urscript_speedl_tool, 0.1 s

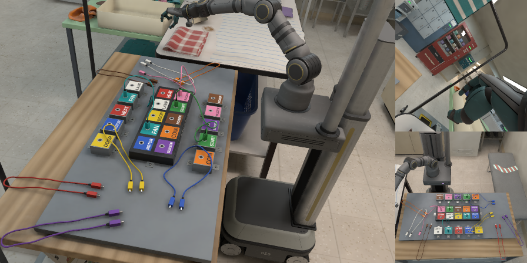R -93 624 1555, -40 86 30, -83 -48 27, 23, tips 12 14 104, 12 64 105, 6 37 62. Base. Camera 780, 6 63 77, 100 -9 0

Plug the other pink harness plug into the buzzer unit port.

speedl(in_tool([0.125, 0.051, -0.020, -0.16, 0.19, 0.95]), a=5)
rq_move(180)
set_thumb([0.000, 0.000, 0.000])
set_index([0.000, 0.000, 0.000])
set_middle([0.000, 0.000, 0.000])
set_base([0.000, 0.000, 0.00])
